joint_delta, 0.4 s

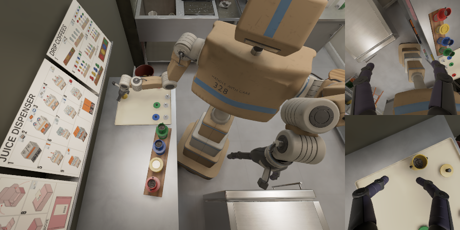R joints -1 13 56 85 15 -75 108, 168 -698 125, 1 -39 -92, -100 -3 0, 62, tips 0 -40 146, 0 39 147. L joints 143 6 -122 85 -73 55 -108, 384 143 559, 0 0 -100, 0 -100 0, 126, tips 0 75 146, 0 -74 147. Torso joints 707. Base. Camera 601 -47 1134, -41 -22 -89, -47 88 0

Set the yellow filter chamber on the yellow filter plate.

R523555586352488592502501t500500500i500500500 L500500499499500500499500 B500500500
